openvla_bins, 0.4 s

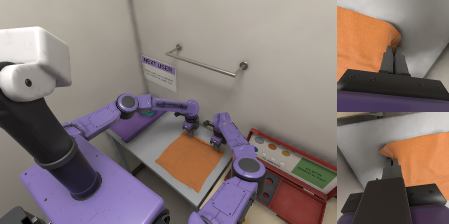R 264 198 955, 5 74 66, -63 54 -56, 3. L 132 133 1038, 6 74 67, 64 -54 55, 7. Base. Camera 1638, -7 -73 -68

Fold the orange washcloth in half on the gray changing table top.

119 121 108 130 129 127 5 119 120 108 129 129 127 13 128 128 128
